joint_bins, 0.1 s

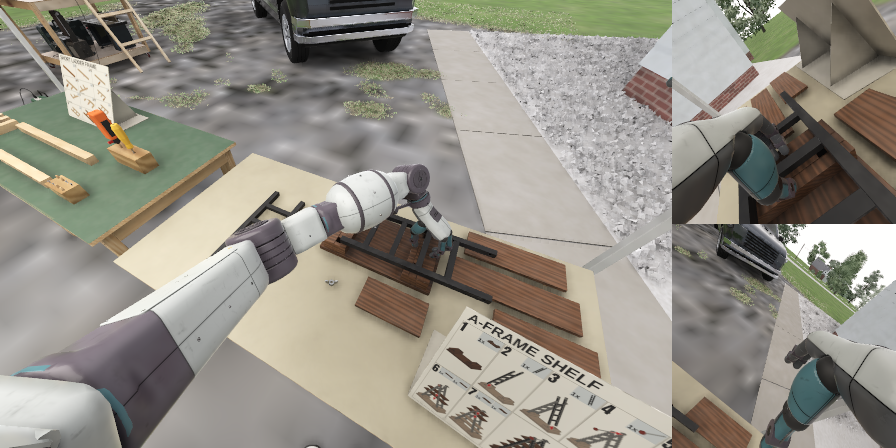R joints 67 76 -15 109 63 -94 32, 630 -573 1297, 5 -7 -100, 96 -29 7, 119, tips 21 -14 152, 30 130 154, 6 130 155. L joints 74 -1 -67 60 83 -75 -71, 652 -259 801, 0 0 -100, 49 87 0, 42, tips 21 -27 153, 30 -89 155, 6 -89 155. Torso joints 507. Base. Head 4 50. Camera 174 5 1472, 64 4 -77, 6 -100 0

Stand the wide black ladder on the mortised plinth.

128 128 128 128 128 128 128 255 128 128 128 128 128 128 128 128 128 128 128 128 128 128 128 128 83 128 126 128 128 130 128 128 130 128 128 128 128 128 128 128
